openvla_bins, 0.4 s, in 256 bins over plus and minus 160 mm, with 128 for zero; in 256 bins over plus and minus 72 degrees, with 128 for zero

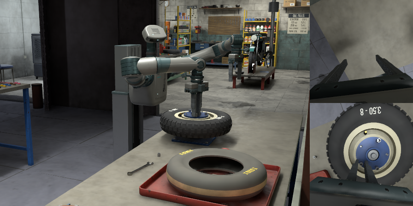R 215 56 1938, 0 98 20, 78 -13 62, 22. L 536 -163 2499, -1 98 19, -62 15 -77, 114. Base. Camera 1354, 0 -98 -20

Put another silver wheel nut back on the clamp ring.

129 108 118 128 120 126 45 128 128 128 128 128 128 227 128 128 128
